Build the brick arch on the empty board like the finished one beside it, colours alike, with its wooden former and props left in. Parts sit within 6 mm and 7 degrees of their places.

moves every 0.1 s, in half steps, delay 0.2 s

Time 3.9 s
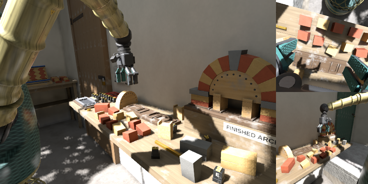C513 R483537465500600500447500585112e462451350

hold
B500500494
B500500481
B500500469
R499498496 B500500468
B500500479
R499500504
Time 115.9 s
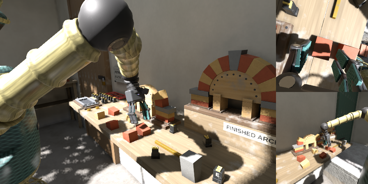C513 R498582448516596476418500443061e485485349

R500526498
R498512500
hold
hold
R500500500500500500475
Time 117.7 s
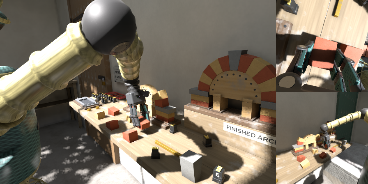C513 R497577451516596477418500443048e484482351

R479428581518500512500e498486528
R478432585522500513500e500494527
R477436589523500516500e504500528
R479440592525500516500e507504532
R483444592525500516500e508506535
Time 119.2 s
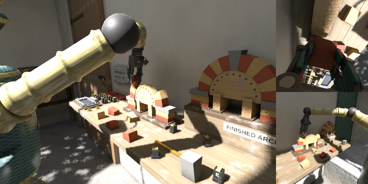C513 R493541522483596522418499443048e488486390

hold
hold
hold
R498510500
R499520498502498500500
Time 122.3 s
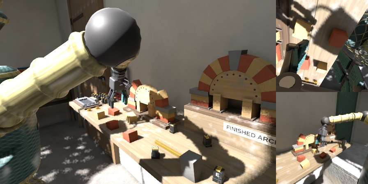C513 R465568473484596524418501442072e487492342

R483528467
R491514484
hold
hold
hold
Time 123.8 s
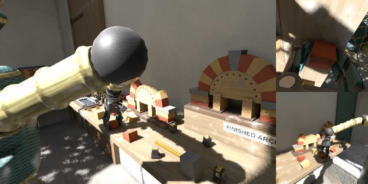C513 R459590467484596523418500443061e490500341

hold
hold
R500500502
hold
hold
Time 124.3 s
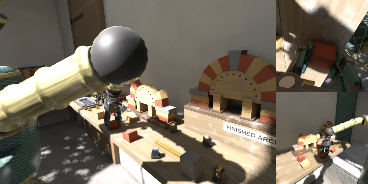C513 R459590467484596523418500443048e490500341

hold
R500480500
R504458501
R518434504e489480487
R536416506497500497500e488478489
R558416507489500493500e486464507
R572422509482498488500e485452527
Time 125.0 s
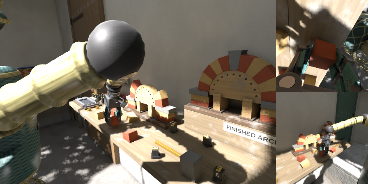C513 R462580467484596523418500443048e488496339

R580430510477498484500e488446544
R586434510473500482500e487444556
R590438511472500479500e485444564
R589442513472500477500e485448566
R591444515472500477500e485452574
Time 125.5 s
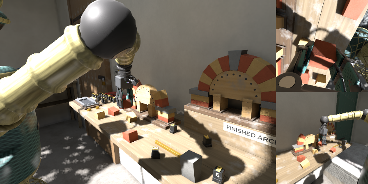C513 R483560469496600504418499442048e484483350

R593448515472500479500e486460577
R596450520475500482500e488468577
R595458526481500485500e493480572
R587468533488500489500e499494566
R576480536e503504556
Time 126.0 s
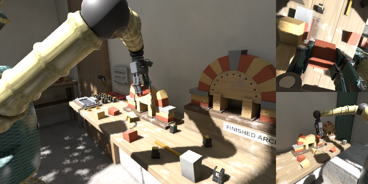C513 R508546474512597481418499443048e482474369

R556492534e506508546
R532502528
R512504517
hold
hold
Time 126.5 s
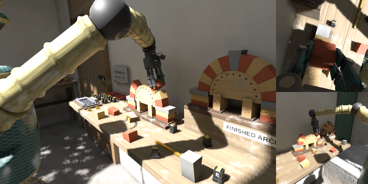C513 R523543482515596477418499443048e483475380

hold
R500512502
R498522501
R498522500
R498516500
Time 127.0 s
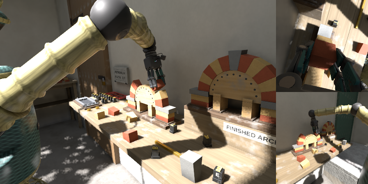C513 R523545482516596477418500443048e483476380

R500510500
R500506500500500500514
hold
hold
hold
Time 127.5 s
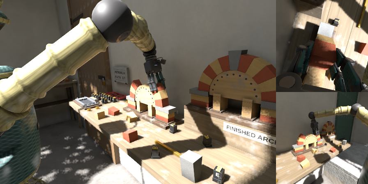C513 R523548482516596477418500443057e483477380

R500500502
hold
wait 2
R499482498e499498496
R496460499500500500510e493490496
R480436506e483474502
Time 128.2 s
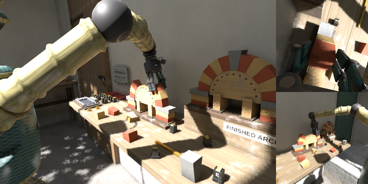C513 R523547482516596477418500443062e483476380

R458426513499502498500e475462511
R436436520495504497500e471460518
R420460527495504497500e473466527
R413494529495506497500e477474528
R412522527495506497500e482480533
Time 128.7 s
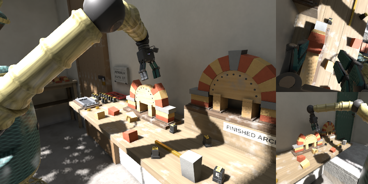C513 R510532486517595475417500444072e477468383

R416548524494506499500e490492535
R425566522494506499500e497502538
R438580518494506499500e503510540
R447586514494506499500e505516540
R454592512494506499500e507522541
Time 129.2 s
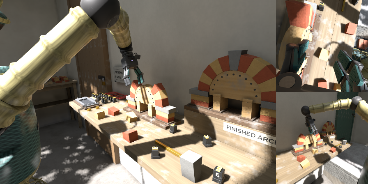C513 R489545492519593469414500449072e475466393

R463594510497506497500e509526541
R476590507497506497500e512528538
R485580503496504499500e513528534
R496560501498504500500e511524523
R500540500
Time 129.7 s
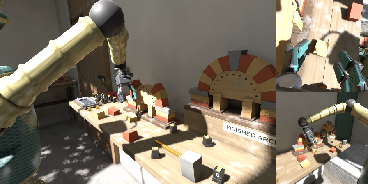C513 R480570494519591463411500454072e477473404

R500520500500500500500
hold
hold
hold
R503520495500500500489
R505542489
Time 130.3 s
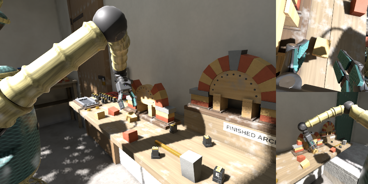C513 R481575494519591463411500455072e478475406

R507554487e516526500
R507554489e518530500
R504544493
R501528496
R500512498
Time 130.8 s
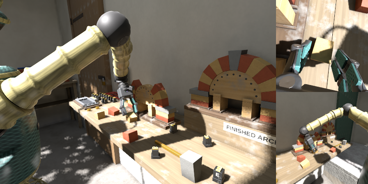C513 R482587492519591463411500455061e481481407

hold
hold
R498500500500500500475
hold
hold
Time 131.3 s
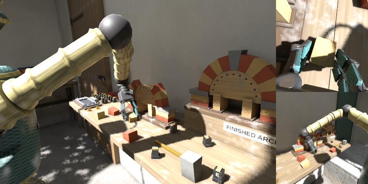C513 R482590491519591463411500455061e482481407

hold
hold
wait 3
R500478500
R498454501503500503500e495482478
R491426504513498507500e499476451
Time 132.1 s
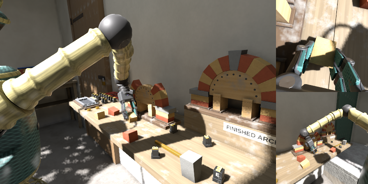C513 R482589491519591463411500455048e481480406

R487406505522496511500e501472426
R486398509529494515500e503478417
R489398514531494517500e505490417
R497400524532494520500e509500426
R503402531532494520500e510508439
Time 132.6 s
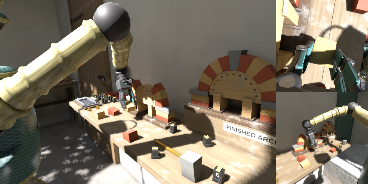C513 R479567493511597480413500451048e481475388

R515406541532494520500e513516454
R526416547532494520500e518526467
R543428555532494520500e523536483
R554442560532494520500e526544496
R563462558530496519500e528552504
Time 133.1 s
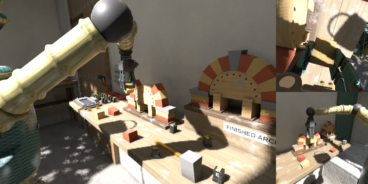C513 R483542503493599510416500446048e485480377

R564480552529496517500e529554509
R553498535522496513500e523548505
R537506517515498508500e516534500
R517506506
R506500501502500500500
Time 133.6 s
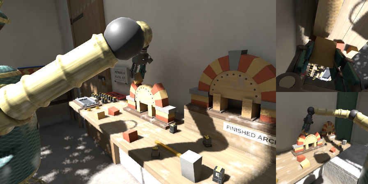C513 R498536516477592532418499442048e492492379

hold
hold
hold
R495510503
R495520505
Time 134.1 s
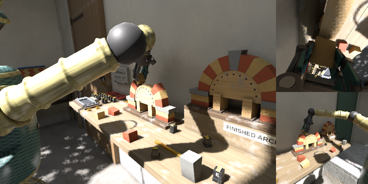C513 R500536516476591534418500442048e492493379

R497522505
R497516503
R496510501
R498506501500500500514
hold
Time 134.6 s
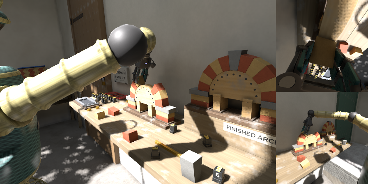C513 R499541517476591534418500442048e493494379

hold
hold
hold
hold
R500480500
R499458498e494488499
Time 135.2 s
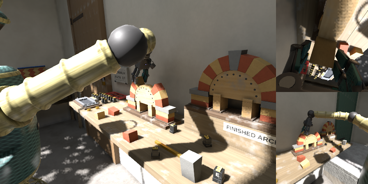C513 R499541517476591534418500442062e493494379

R488440491e491478494
R473438485500500500510e487472485
R446448477e486470474
R422470472e488474464
R410500473e490482463
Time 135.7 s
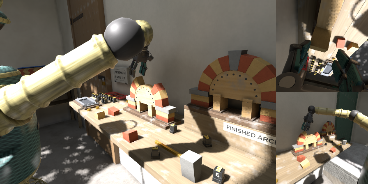C513 R493528514476591534418500442072e490488376

R403524475e494488466
R406546480e497498477
R411558485e500502484
R418570489e503506495
R423576494e505508503
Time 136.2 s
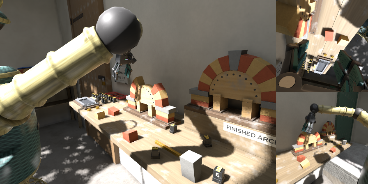C513 R468535508477591534418501443072e488485368

R431582498e507512512
R434586499e506512518
R437588498e507514522
R439588496500498500500e507514524
R444580495e505510524
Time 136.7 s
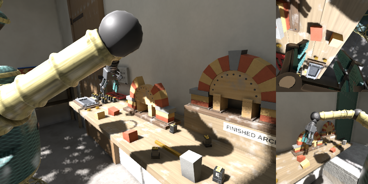C513 R449558507476591534418500442072e490488372

R446568492e503506521
R456548488
R470530489
R485514494
hold
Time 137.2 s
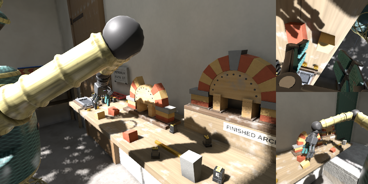C513 R436574504476591534419500442072e490489377

hold
hold
R497520505500498500489
R492544508
R491558512e510524529
R493554511
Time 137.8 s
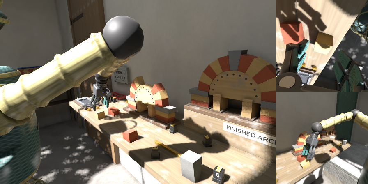C513 R435578505476591534419500441062e491490379

R494542507
R495526505
R496514501
hold
hold
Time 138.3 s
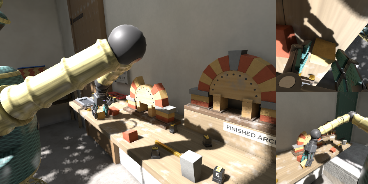C513 R433589507476591534419500441061e492494385

R500498500500500500475
R500500502
hold
hold
hold
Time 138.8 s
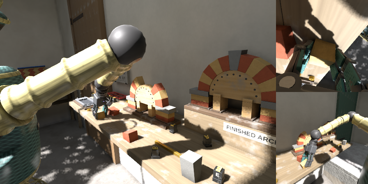C513 R433590507475591534419500441047e492494385

hold
R500482500
R504458499e497490485
R517432498498500500500e497486470
R534418494496500499500e492480465
R556416490489500493500e486470470
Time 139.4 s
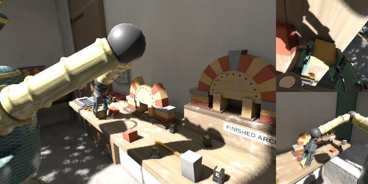C513 R434584507476591533419500441048e491491381

R573424486482500488500
R581432486479500483500
R586438485477500482500
R588440485477500482500e478462507
R588438485477500482500e479464512
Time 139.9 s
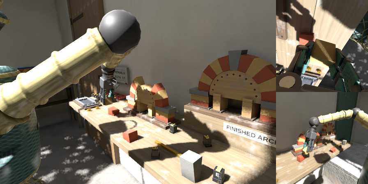C513 R452564503484597521419500441048e486481377

R586438483475502482500e476462517
R584436483475502482500e475460521
R584436485477500482500e474462523
R588434485477500482500e473462527
R588440483475500482500e475468529
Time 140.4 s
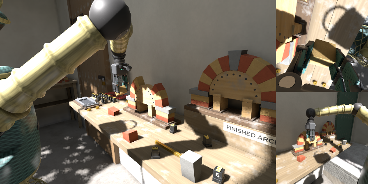C513 R476547498499600499419499442048e480472380

R590444482476500480500e476472531
R595458481476502480500e482482533
R599472480477502482500e488490534
R595494481479500483500e494498534
R584510483481500483500e499504533
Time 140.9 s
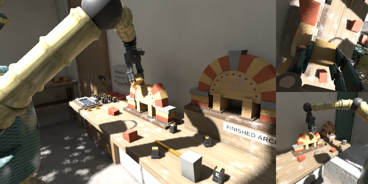C513 R500533493514597478418499442048e476467388

R560516487486500489500e502508525
R539514493491500494500
R517508496
R504502499499500498500
hold
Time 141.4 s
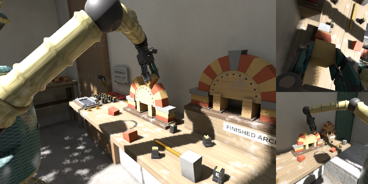C513 R518536490523591466418499443048e476468393

hold
R502510499
R505520497
R505522497
R503516497
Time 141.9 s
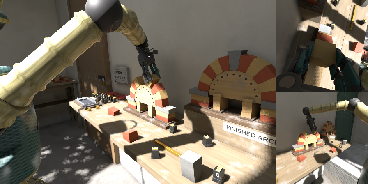C513 R518538489524591466418500443048e477469393

R500508498
R500504498500498500514
hold
hold
hold
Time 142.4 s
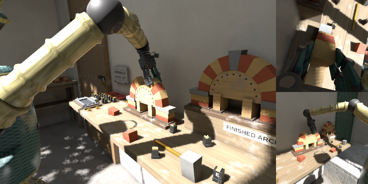C513 R519541489524591466419500442061e477470393

hold
hold
R495482503e498498500
R488462509500500498510e491490502
R470444524e480478516
R448438537498496500500e473470529
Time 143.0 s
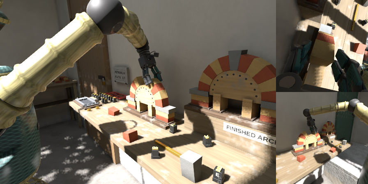C513 R518537490524591466419500442063e476469393

R431448548496494499500e468470540
R420464553497494497500e467472546
R414488552497492497500e469480546
R410506551497492497500e473484547
R411522549497492497500e474490549
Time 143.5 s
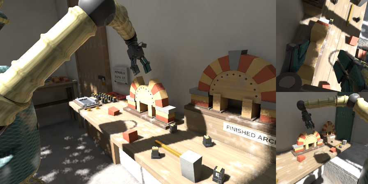C513 R499526502528590466422500438072e468461403

R414536544497494497500e478496548
R417548538496494499500e483504547
R420558537496492499500e484506550
R424566534497492497500e486510550
R429570531497492497500e488514551
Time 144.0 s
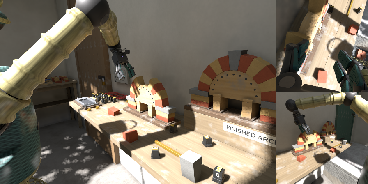C513 R476537514533587464426500432072e462460417

R434576528499492498500e488518551
R437578524499494498500e488520551
R439582523497494497500e489524555
R441580523497492497500e487526556
R447578523498492500500e488528553
